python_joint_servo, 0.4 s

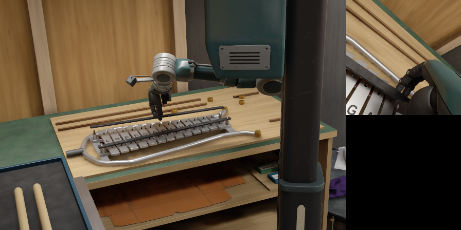R joints -23 32 9 122 -6 -90 70, 333 -407 79, -4 -7 -100, 43 -90 4, 11, tips 14 34 124, 24 61 125, 6 61 125, -10 43 56, -22 42 51. Torso joints 830. Base. Camera -10 1125 692, 18 -91 -37, -98 -17 -5
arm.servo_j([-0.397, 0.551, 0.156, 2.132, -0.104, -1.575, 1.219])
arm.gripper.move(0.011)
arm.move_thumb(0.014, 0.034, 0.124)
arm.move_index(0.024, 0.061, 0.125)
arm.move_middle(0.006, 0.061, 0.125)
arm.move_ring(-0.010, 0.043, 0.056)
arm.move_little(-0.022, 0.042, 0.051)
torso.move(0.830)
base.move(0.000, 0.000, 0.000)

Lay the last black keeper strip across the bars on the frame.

arm.servo_j([-0.398, 0.545, 0.149, 2.116, -0.113, -1.558, 1.224])
arm.gripper.move(0.000)
arm.move_thumb(0.016, 0.048, 0.120)
arm.move_index(0.023, 0.054, 0.123)
arm.move_middle(0.006, 0.053, 0.121)
arm.move_ring(-0.010, 0.043, 0.055)
arm.move_little(-0.021, 0.041, 0.052)
